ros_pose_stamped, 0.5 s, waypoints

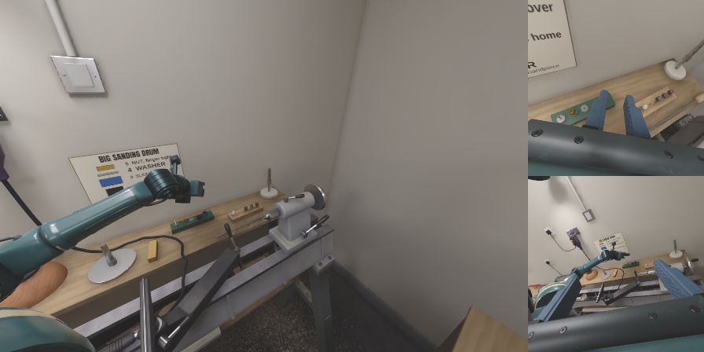R 313 -166 543, 38 90 -21, 89 -41 -18, 110. L 568 434 183, 79 21 -58, 26 -97 0, 25. Base. Head 18 26. Camera 117 29 512, 86 28 -43, 31 -95 0
right_pose: {position: {x: 0.3127, y: -0.1664, z: 0.5426}, orientation: {x: -0.683, y: -0.369, z: -0.490, w: 0.397}}
right_gripper: {position: 0.1100}
left_pose: {position: {x: 0.5681, y: 0.4340, z: 0.1830}, orientation: {x: -0.881, y: -0.118, z: -0.453, w: 0.059}}
left_gripper: {position: 0.0249}
base: {forward: 0.0000, left: 0.0000, turn_left: 0.000}
head: {pan: 0.317, tilt: 0.448}

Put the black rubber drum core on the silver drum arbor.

right_pose: {position: {x: 0.3125, y: -0.1663, z: 0.5426}, orientation: {x: -0.683, y: -0.369, z: -0.490, w: 0.397}}
left_pose: {position: {x: 0.5991, y: 0.4777, z: 0.0452}, orientation: {x: -0.927, y: -0.154, z: -0.336, w: 0.063}}
base: {forward: -0.0002, left: 0.0001, turn_left: 0.000}
